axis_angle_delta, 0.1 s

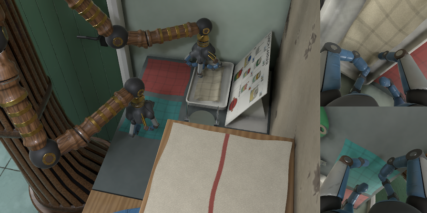R 474 -44 871, 1 10 -99, -94 35 2, 47, tips 0 -32 177, 34 0 132, 0 35 179, -34 0 132. L 720 377 832, 0 -3 -100, -14 -99 3, 46, tips 0 32 177, 34 0 132, -4 -33 178, -34 0 132. Base. Camera 760 -1027 2155, -13 65 -75, 99 13 -6

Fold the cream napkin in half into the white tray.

right position: 0.0 0.0 0.0; thumb: 0.0 0.0 0.1; index: 0.0 0.0 0.0; middle: 0.0 -0.1 0.0; ring: 0.0 0.0 0.0
left position: 0.2 -0.1 -0.1; rotation: -0.98 0.19 0.05 0.4; gripper: 4.8; thumb: 0.0 0.0 0.0; index: 0.0 0.0 0.0; middle: 0.8 -0.3 0.0; ring: 0.0 0.0 0.1
base: 0.0 0.0 0.0
